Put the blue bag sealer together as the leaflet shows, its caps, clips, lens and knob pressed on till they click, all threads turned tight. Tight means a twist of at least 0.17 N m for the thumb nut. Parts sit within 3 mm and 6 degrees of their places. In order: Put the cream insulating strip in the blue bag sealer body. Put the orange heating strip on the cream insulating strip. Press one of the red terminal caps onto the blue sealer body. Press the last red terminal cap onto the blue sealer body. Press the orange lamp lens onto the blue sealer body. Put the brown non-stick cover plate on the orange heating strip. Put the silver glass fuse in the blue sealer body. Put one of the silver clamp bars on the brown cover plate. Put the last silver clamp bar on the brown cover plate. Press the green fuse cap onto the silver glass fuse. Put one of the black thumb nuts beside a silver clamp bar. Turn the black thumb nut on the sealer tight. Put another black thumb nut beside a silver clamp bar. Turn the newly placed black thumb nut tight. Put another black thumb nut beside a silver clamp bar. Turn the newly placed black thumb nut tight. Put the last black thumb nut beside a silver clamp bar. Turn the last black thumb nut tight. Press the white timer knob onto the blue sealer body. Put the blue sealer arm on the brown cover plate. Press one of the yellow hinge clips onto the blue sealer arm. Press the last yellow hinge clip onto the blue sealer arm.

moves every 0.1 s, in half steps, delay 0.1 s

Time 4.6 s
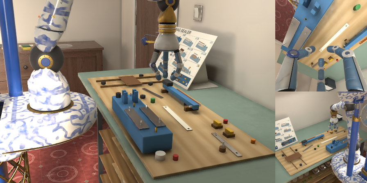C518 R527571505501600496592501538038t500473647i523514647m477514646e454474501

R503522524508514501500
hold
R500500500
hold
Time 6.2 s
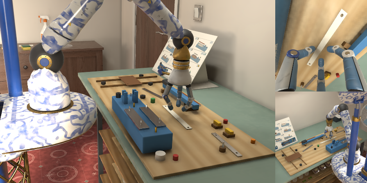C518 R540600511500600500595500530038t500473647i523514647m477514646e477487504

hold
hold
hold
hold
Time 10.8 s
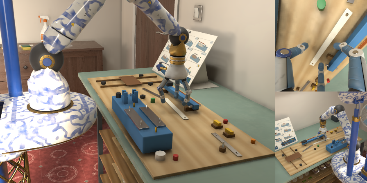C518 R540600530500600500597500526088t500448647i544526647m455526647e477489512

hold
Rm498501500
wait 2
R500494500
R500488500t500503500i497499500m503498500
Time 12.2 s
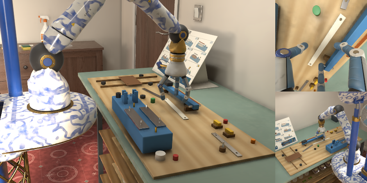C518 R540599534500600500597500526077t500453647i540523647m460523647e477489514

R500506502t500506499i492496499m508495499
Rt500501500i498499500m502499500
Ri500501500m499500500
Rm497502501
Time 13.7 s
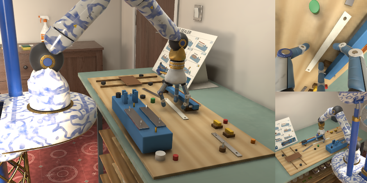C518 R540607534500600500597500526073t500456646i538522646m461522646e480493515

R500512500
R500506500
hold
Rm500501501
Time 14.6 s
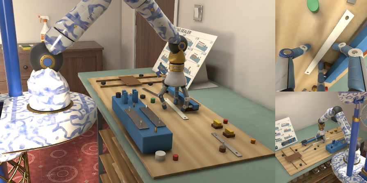C518 R540608534501600500597499526067t500460647i537521646m463520646e481493515

Rt500505500i496498500m505498500
Rt500505500
Rt500505500i496498500
Rt500505500m504498500
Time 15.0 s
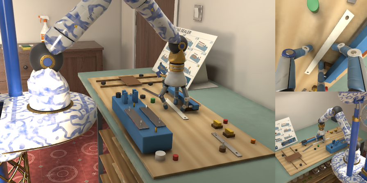C518 R540608534501600500597499526060t500466647i535520646m465519646e481493515

Rt500505500i496498500m504498500
Rt500505500m504498500
Rt500505500i496498500m504498500
Rt500505500m504498500
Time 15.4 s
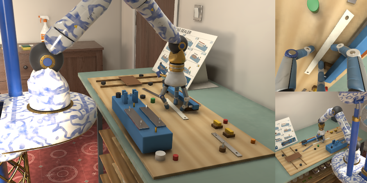C518 R540608534501600500597499526052t500472647i532519646m467518646e481493515

Rt500505500i496498500m504498500
Rt500505500i496498500m504498500
Rt500505500i496498500m504498500
R500504500t500505500i497498500m504498500
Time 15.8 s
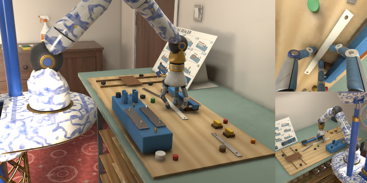C518 R540608534500600500597500526044t500477647i529517646m471517646e481493515

Rt500505500i497498500m504498500
Rt500505500i497498500m504498500
Rt500505500i497498500m504498500
Rt500505500i497498501
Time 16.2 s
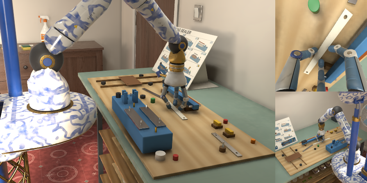C518 R540608534500600500597500526035t500482647i525515646m475515646e481493515

Rt500505500i497498501m504498501
Rt500506499i496498500m504497500
Rt500500499i495497500m504497500
Rm505496499
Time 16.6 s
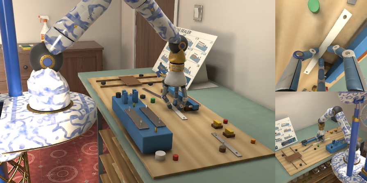C518 R540608534500600500597500526029t500485647i523514647m478514647e481493515

Ri495497500m505497500
Ri495497500m505497500
Ri495497500m504497500
Ri495496500m505496500
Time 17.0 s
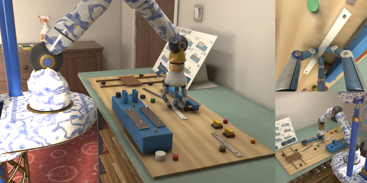C518 R540608535500600500597499526025t500483647i519512647m481512647e481493515

Ri495496499m505496499
Rt500501500i494496499m505496499
Ri494496499m506496499
Rm501498499
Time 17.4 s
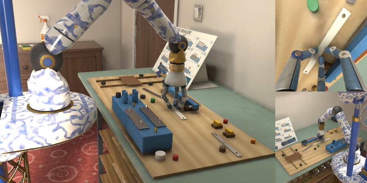C518 R540608534500600500597499526020t500482647i516510647m485510647e481493515

Ri495496499
Ri495496499
Rt500501500
Ri495495499m500499500
Ri494495499
hold
Ri494495499
Ri493494499
hold
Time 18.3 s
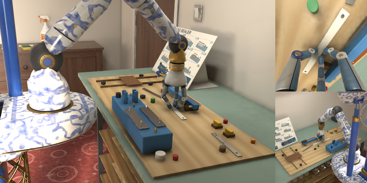C518 R540608535500600501597499526017t500482647i511508648m485509647e481493515

Ri493494498
Rt500505498i494494496m504498498
Rt500507497i491493493m508495496
Rt500510496i488490491m512493494
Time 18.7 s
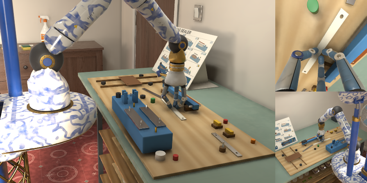C518 R540608535500600500597500526012t500483646i506508647m487508646e481493515

hold
hold
R500498498m506494496
R499486496
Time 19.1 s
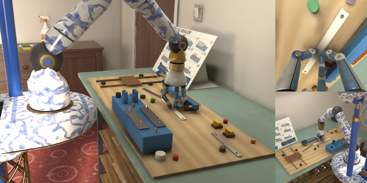C518 R540608535500600500597500526008t500483647i504507646m491508644e481493515

R495468491
R489452479
R480440460
R470434442500498500500
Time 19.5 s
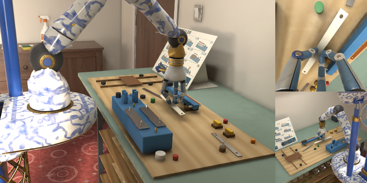C518 R538599530500600500597500526008t500482647i504506646m491507644e475487512

R462430429
R456432419500498502500
R456438415498496502500
R453442412
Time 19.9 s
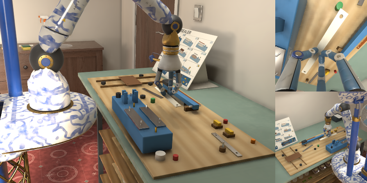C518 R529585514501600500596499528008t500482647i504506646m491507644e462478503

R453444410498496502500
R451446410
R451452406500496502500
R451462406
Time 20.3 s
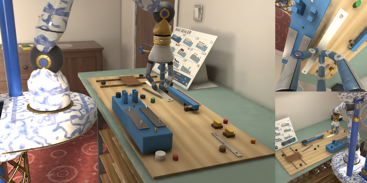C518 R519574496501600501595499530008t500482647i504506646m491507644e448472497

R450488404498496502500
R453514410
R465544434
R479560463
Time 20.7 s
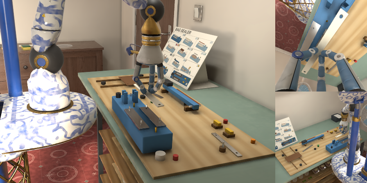C518 R510576478500600500595500532008t500482647i504506646m491507644e442471494

R492558483
R497540494
R498520498
hold
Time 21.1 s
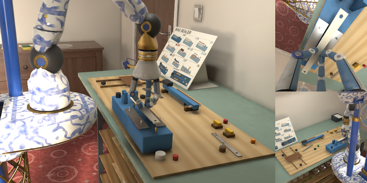C518 R508585476500600500595500532008t500482647i504506646m491507644e447472493

hold
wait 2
R502508500502498500500
R504518499
R504520499
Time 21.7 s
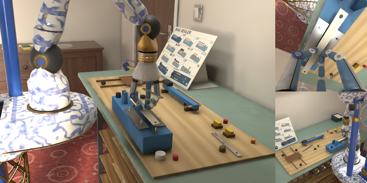C518 R509587476500600501595500533008t500482647i504506646m491507644e449472492

R502516500
R500516500
R500516500
R500510500
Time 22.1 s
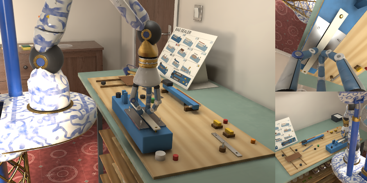C518 R509591476500600501595500533008t500482647i504506646m491507644e452473492

hold
R500500500
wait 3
Rt500509495i495493495m504496497
Rt500502498i504499499m497501500
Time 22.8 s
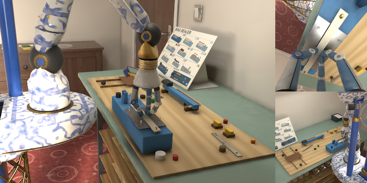C518 R509591476500600501595500533008t500482647i504506646m491507644e452473492

Rt500494499i516505501m489505502
Rt500491500i519507502m486507503
Rt500490500i519508501
Rt500495500i510505500
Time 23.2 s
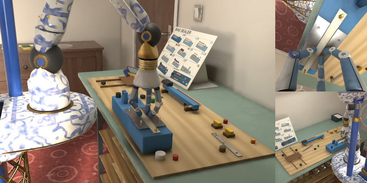C518 R509591476500600501595500533032t500475647i520512647m480512646e452473492

Ri504502500
hold
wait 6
R500480502m501499500
R505460509t500503499i495497498m505497498
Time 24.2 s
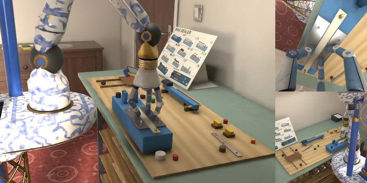C518 R509591476500600501595500533038t500473646i524514646m477514647e451473492

R519450538t500502500i498499500m502499500
R538454569t500501500i498499500m502499500
R552470600t500504499i495497499m505497498
R560488615t500499500i501500500m500499500
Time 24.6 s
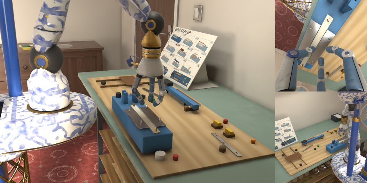C518 R514581486500600500595500533033t500475646i522513646m480512646e449472496

R563500620t500503500i496498499m504498499
R563508622500498500500t500500501i502501501m497502501
R563514622t500501500i498499500m501499500
R563518620t500499501i502501501m497502501
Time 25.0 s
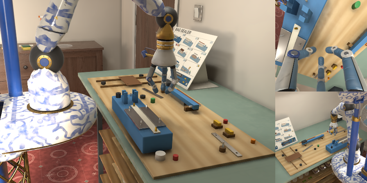C518 R527582511499600500594501533029t500477646i520511646m482511646e461477503

R565518620m498501501
R563520620
R563522620
R563526620
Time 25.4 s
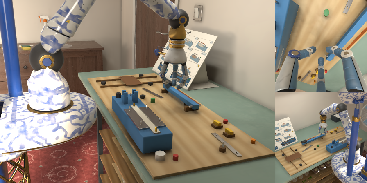C518 R541585536499600500594501533032t500476647i521512646m480512647e474487514

R565528620
R563532616
R558540609
R552546596501500496500
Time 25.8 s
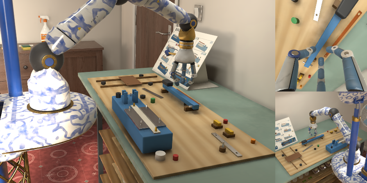C518 R553591560498600500594502533032t500476647i521512646m480512647e487506528

R537546565
R521540535
R510524511
hold
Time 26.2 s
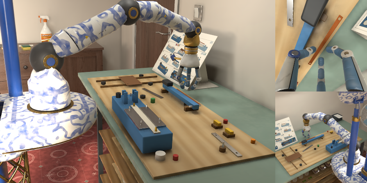C518 R560600572500600500594501533032t500476647i521512646m480512647e491518534

hold
hold
R500500500
hold
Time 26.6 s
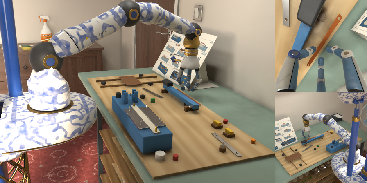C518 R560600572500600500594500533032t500476647i521512646m480512647e491518534

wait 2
R504510497
R508522497
R508532497
R504534497
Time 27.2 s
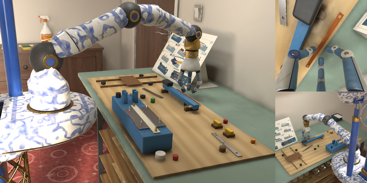C518 R561604572500600500594500533032t500476647i521512646m480512647e492520534

R500530498
R500522500
R500512500
hold
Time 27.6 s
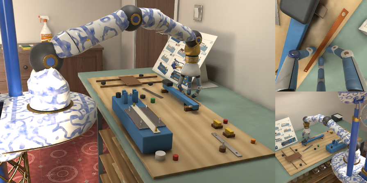C518 R561608572500600500594500533032t500476647i521512646m480512646e493522534

R500508500
Rm499500500
hold
R500506500
R500502500t500503500i498499500m502499500
Rt500505500i496498500m504498500
hold
Rt500506500i496498500m504498500
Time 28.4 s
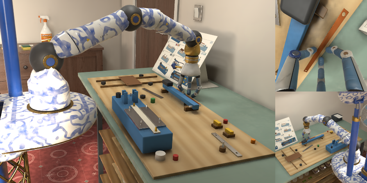C518 R561608572500600500594500533025t500479647i518511646m482510646e493522534

Rt500505500i496497500m504498500
Rt500505500m504498500
Rt500506500i496497500m504497500
Rt500505500i496498500m504497500
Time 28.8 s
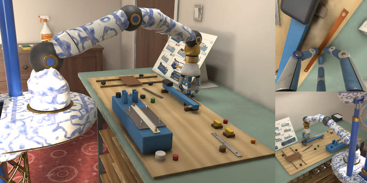C518 R561608572500600500594500533016t500485647i514508646m486508646e493522534

Rt500506500i496498500m504497500
Rt500506500i496498500m502499500
Rt500506500i495497500m499500500
Rt500501500
